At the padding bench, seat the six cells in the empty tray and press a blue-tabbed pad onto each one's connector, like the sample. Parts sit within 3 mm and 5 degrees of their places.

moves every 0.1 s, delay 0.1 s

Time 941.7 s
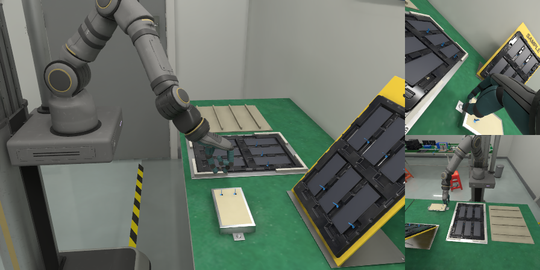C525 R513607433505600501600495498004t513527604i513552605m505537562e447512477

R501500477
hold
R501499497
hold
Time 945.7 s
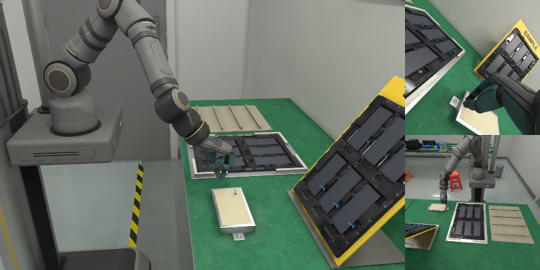C525 R513608434506600499600494497000t513534605i514544606m505537559e448512476

R499501574
R499503575
R499507570
R499511561
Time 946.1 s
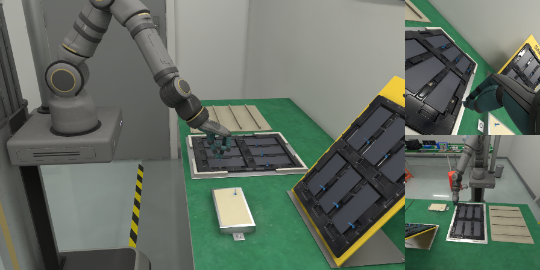C525 R513608460506600499600494497000t513534605i514544606m505537559e440506486

R499513546
R499512530
R500507515
hold
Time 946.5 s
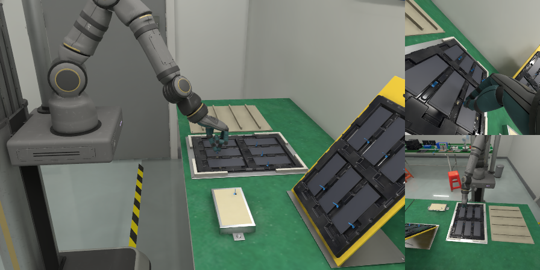C525 R513612475505600499600495497000t513534605i514544606m505537559e439506493

R501501501
hold
hold
hold
hold
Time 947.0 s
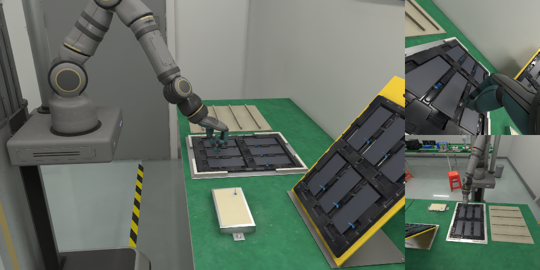C525 R513613476505600499600495497000t513534605i514544606m505537559e440506495

R501504499
R501508499501499500500
R502510500
R501508500
R501505500
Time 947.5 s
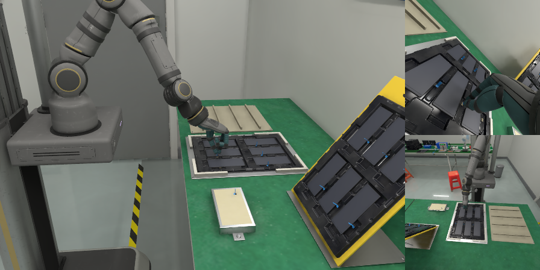C525 R513615476505600500600495498000t513534605i514544606m505537559e442508495

hold
hold
hold
R500499500
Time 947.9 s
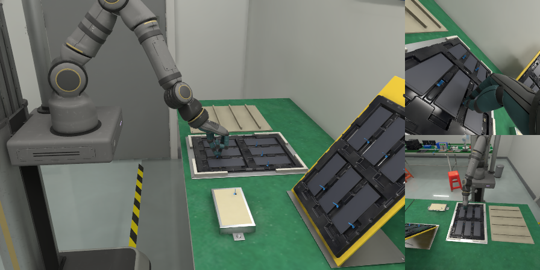C525 R513616476505600500600495498000t513534605i514544606m505537559e443508496

hold
hold
hold
Rt500501500i500499500
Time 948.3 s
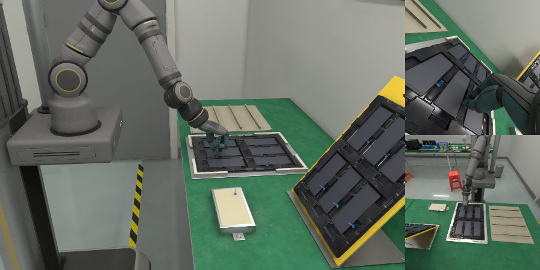C525 R513616476505600500600495498000t513534605i514544606m505537559e443508496

Rt501500500i500501500
Rt500499500
Rt500498500i500502501
Rt500498500i500504501
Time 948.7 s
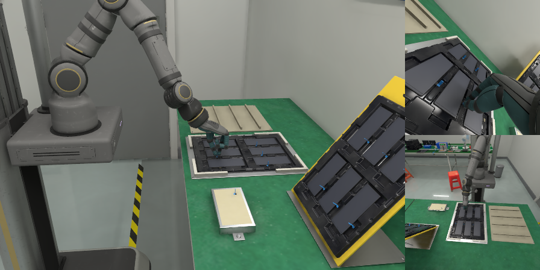C525 R513616476505600500600495498000t513532605i514543605m505537559e443508496

Rt500497499i499505500
Rt500494500i499508500m500500501
Rt500496500m500500502
Ri499505500m500500503
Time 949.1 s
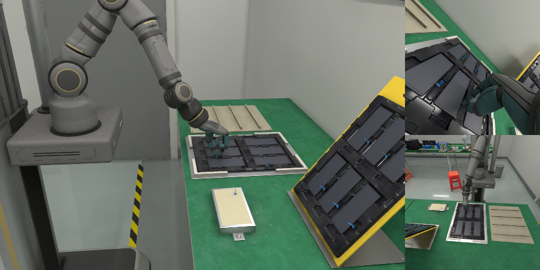C525 R513616476505600500600495498002t513528605i513549606m505537559e443508496

Rm500500502
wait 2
R500498499
R500495499
R500491499
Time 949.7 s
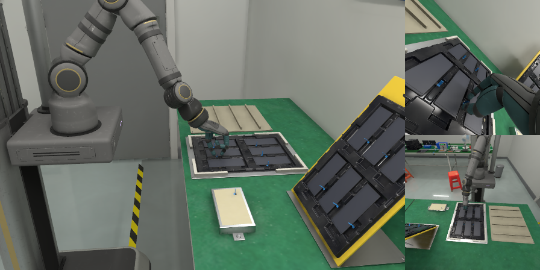C525 R513616476505600500600495498005t513527605i513552606m505537562e443508496

R501488500
R501485496
R502484490
R504484477
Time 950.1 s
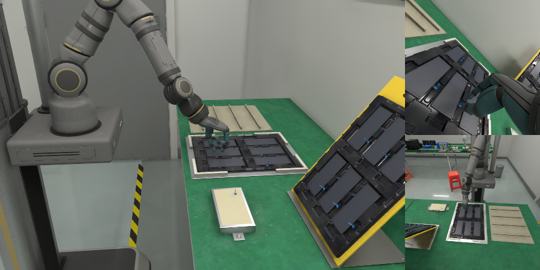C525 R513612476505600500600495498005t513527605i513552606m505537562e440506494

R506488463
R509492447
R510497435
R511499427
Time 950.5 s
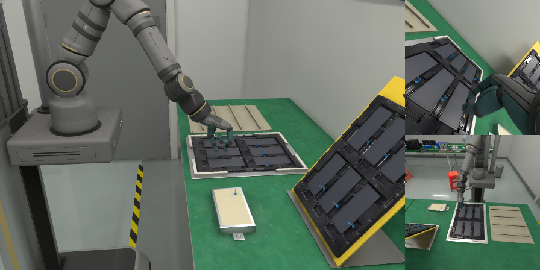C525 R515608465506600500600494498005t513527605i513552606m505537562e439505488

R511500424
R511500427499501500500
R510500434
R508500447
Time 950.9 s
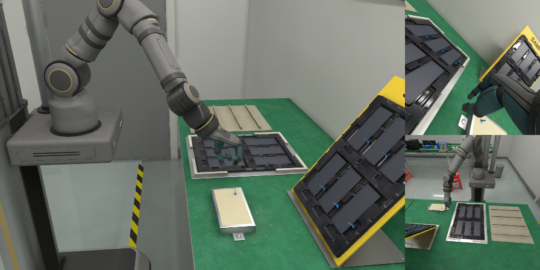C525 R519608439505600501600495498005t513527605i513552606m505537562e448512479

R506499463
R504499479
R502499490
hold
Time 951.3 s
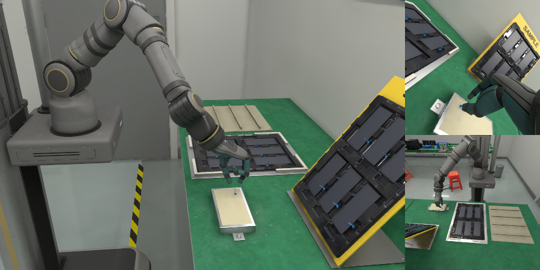C525 R522607424505600500600495497005t513527605i513552606m505537562e452518472

hold
hold
hold
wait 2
R501507500t500506500i501494500
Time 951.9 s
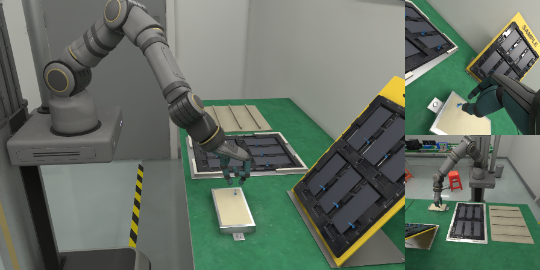C525 R522607423505600500600495497005t513527605i513552606m505537562e453519472

R501514501
R501517501t500506500i501493500
R500514501t500506499i501493499
R500508500t500503499i500496499
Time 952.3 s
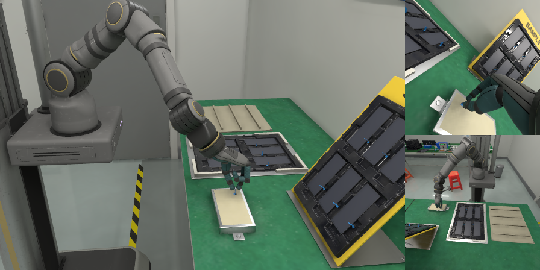C525 R522612423505600500600495497000t513532605i514546606m505537562e454520471

Rt500504499i500496499m500499499
Rm500500498
hold
Rm500500498
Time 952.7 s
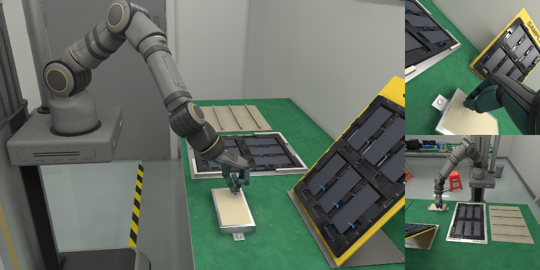C525 R522613423505600500600495497000t512534605i514544606m505537561e454521470

hold
hold
R500495500
R500489501
R499486506
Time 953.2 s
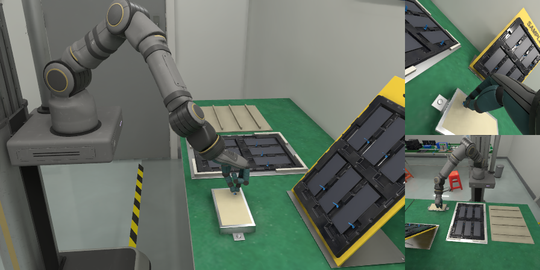C525 R522612423505600500600495497000t512534605i514544606m505537559e454521470

R498486514
R495490528
R492493541e486480522
R489497555
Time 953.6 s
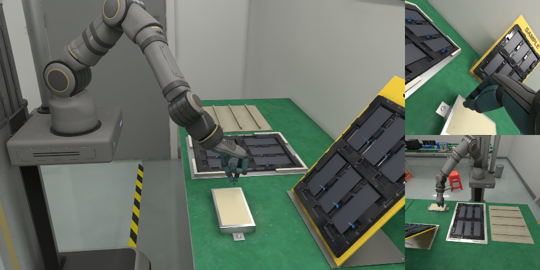C525 R521608429506600500600494497000t512534605i514544606m505537559e451517473

R488501562
R488507562
R489512556
R492513541
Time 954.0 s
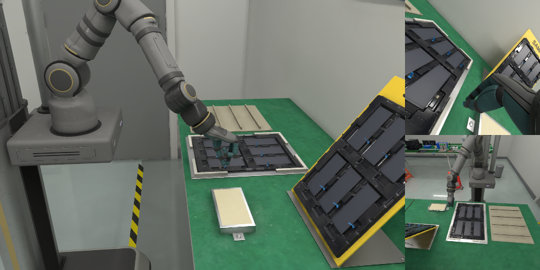C525 R517609450506600499600494497000t512534605i514544606m505537559e445509482

R495512527
R498507514
R499504506
hold
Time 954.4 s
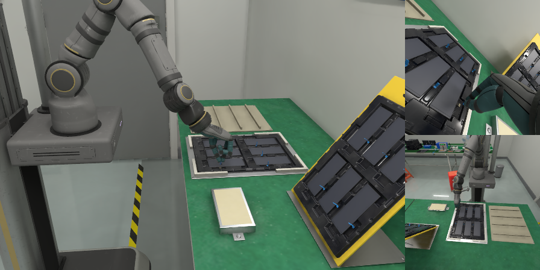C525 R515613460505600499600495497000t512534605i514544606m505537559e443508486

R500500500501500500500
hold
hold
hold
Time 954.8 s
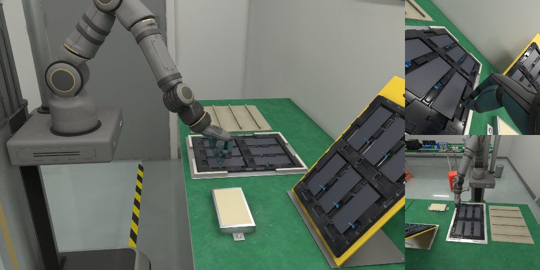C525 R515613460505600500600495497000t512534605i514544606m505537559e443508486

R500504499500499500500
R501509499
R501511499
R501509500
R500505500
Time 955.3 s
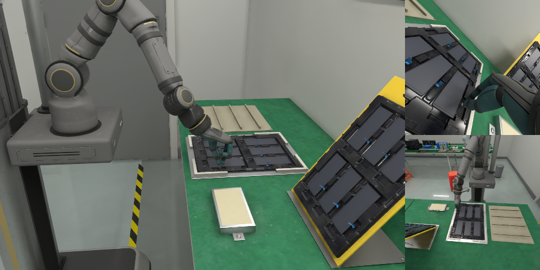C525 R515615460505600500600495498000t512534605i514544606m505537559e445509486

hold
hold
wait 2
Rt500501500i500498500
Rt500499500i500499500
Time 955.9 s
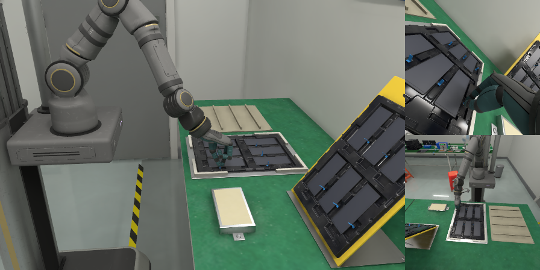C525 R515616460506600500600495498000t512534605i514544606m505537559e446510486

Ri500501500
Rt500498500i500502501
R500499499t500498500i499503500
Rt500497500i499503500
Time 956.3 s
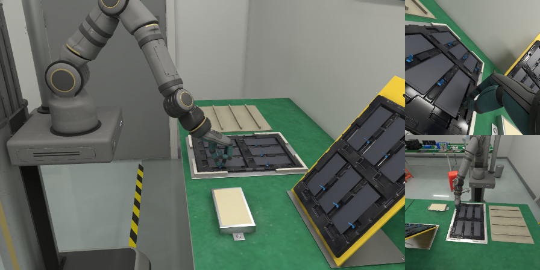C525 R515616460505600500600495498000t512533605i514546606m505537559e446510486

Rt500494500i499507500m500500501
Ri499509500m500500502
R501500500t501497500m500500503
Ri500503499
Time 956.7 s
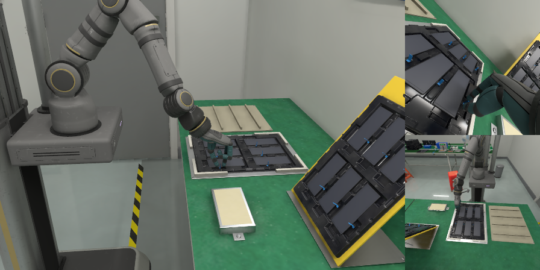C525 R515616460505600500600495498003t512527605i513550607m505537560e446510486

Ri500501499
hold
R500498500
R500494500
R500490498
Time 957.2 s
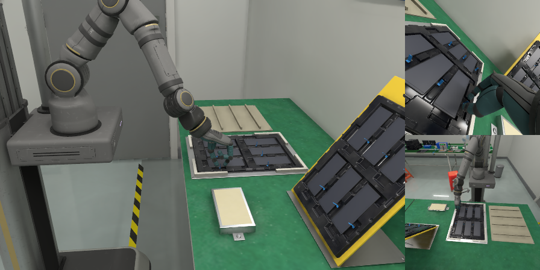C525 R515616460505600500600495498004t513527605i513551605m505537562e446510486

R500487496
R501486493
R501487492
R501491493
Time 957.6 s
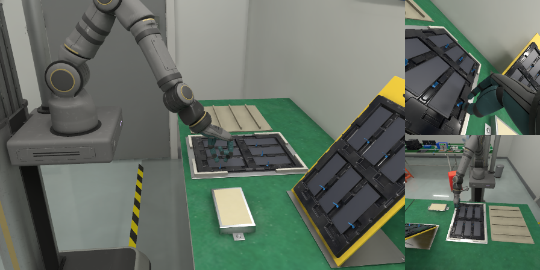C525 R515612458506600500600494498004t513527605i513551605m505537562e443508485

R501495495
hold
hold
R500500500
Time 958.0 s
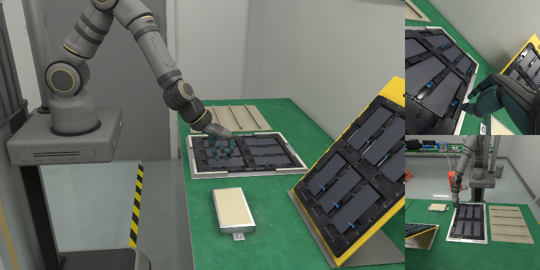C525 R515610457505600500600495498004t513527605i513551605m505537562e442507484

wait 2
R500493500t500495500i500505500
R500483500t500489500i500511500
R498467500500499500500t500484500i500516500
R496455500500498501500t500482500i500518500
R492454500499495502500t500481500i500518500
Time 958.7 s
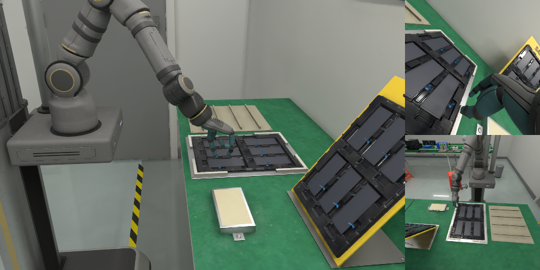C525 R515605457505600500600495498018t513518605i513561605m505537562e439505484

R488461500499493503500t500481500i500518500
R486474500500492503500t500482498i500516498
R486485500500493504500i500511498
R489494500500494503500
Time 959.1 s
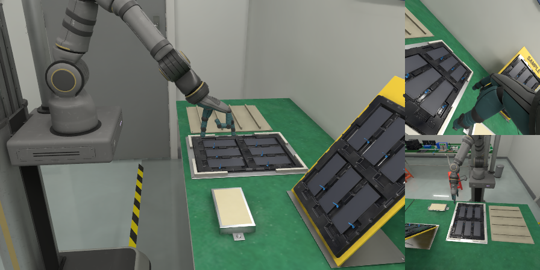C525 R511590457503600500600497505052t513496605i513584605m505537562e428500485

R493498500500496502500
R496499499500497501500
hold
R500500500
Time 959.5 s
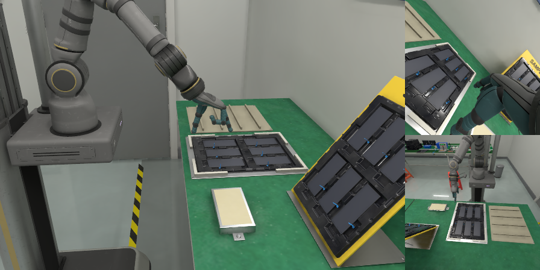C525 R508589457500600500599500511060t513490603i513589604m505537562e426499484

hold
hold
hold
hold
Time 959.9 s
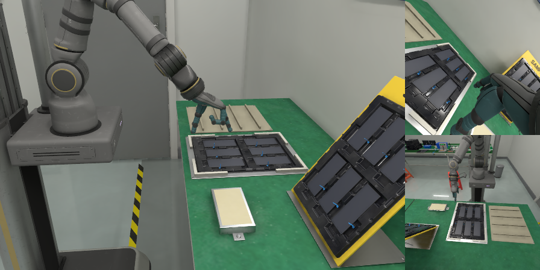C525 R508589457500600500599500512061t513490603i513589604m505537562e426499484

hold
hold
hold
hold
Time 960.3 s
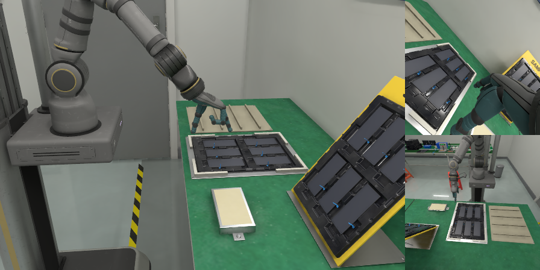C525 R508589457500600500599500512061t513490603i513589604m505537562e426499484

done
